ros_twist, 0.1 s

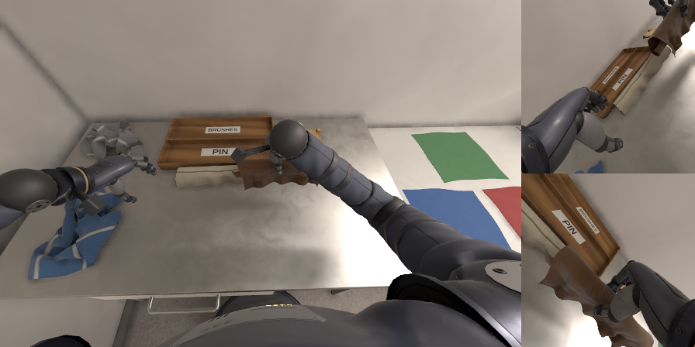R 488 -117 1003, 0 -18 -98, 100 5 -1, 24, tips 18 14 126, 17 54 126, 4 52 128, -13 49 121, -28 49 109. L 457 260 1013, 15 -9 -98, -85 49 -18, 69, tips 15 -5 125, 21 -89 126, 4 -89 125, -13 -89 122, -27 -90 109. Base. Head -9 54. Camera 123 -11 1470, 57 -9 -81, -15 -99 0

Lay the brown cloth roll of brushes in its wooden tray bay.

right_twist: {linear: {x: 0.000, y: 0.000, z: 0.000}, angular: {x: 0.00, y: 0.00, z: 0.00}}
right_gripper: {position: 0.010}
right_thumb: {thumb_x: 0.000, thumb_y: 0.000, thumb_z: 0.000}
right_index: {index_x: 0.000, index_y: 0.000, index_z: 0.000}
right_middle: {middle_x: 0.000, middle_y: 0.000, middle_z: 0.000}
right_ring: {ring_x: 0.000, ring_y: 0.000, ring_z: 0.000}
right_little: {little_x: 0.000, little_y: 0.000, little_z: 0.000}
left_twist: {linear: {x: 0.000, y: 0.000, z: 0.000}, angular: {x: 0.00, y: 0.00, z: 0.00}}
left_gripper: {position: 0.069}
left_thumb: {thumb_x: 0.000, thumb_y: 0.000, thumb_z: 0.000}
left_index: {index_x: 0.000, index_y: 0.000, index_z: 0.000}
left_middle: {middle_x: 0.000, middle_y: 0.000, middle_z: 0.000}
left_ring: {ring_x: 0.000, ring_y: 0.000, ring_z: 0.000}
left_little: {little_x: 0.000, little_y: 0.000, little_z: 0.000}
cmd_vel: {linear: {x: 0.011, y: 0.000}, angular: {z: 0.09}}
head: {pan: 0.00, tilt: 0.00}
